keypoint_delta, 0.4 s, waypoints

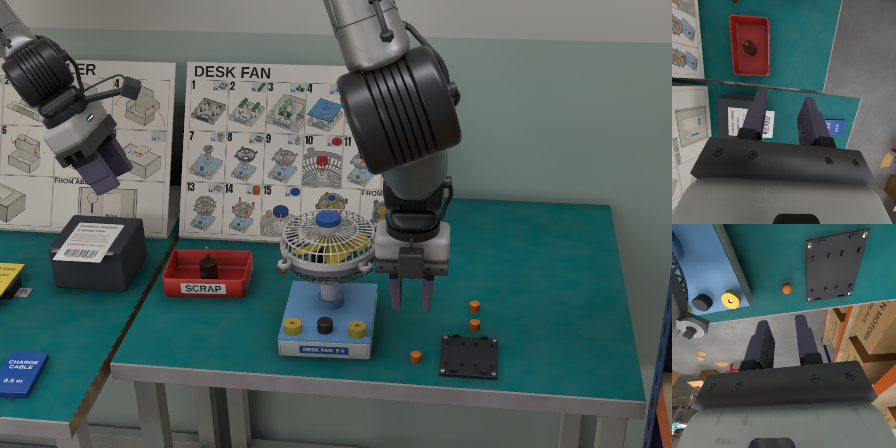R 83 757 1135, 0 100 0, 99 0 -12, 29. L -337 641 1287, 47 88 -6, -20 4 -98, 40. Base. Camera 873, -1 49 87, 100 3 0

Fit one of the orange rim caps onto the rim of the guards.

R507593494500501500500501501 L500500500 B500500500
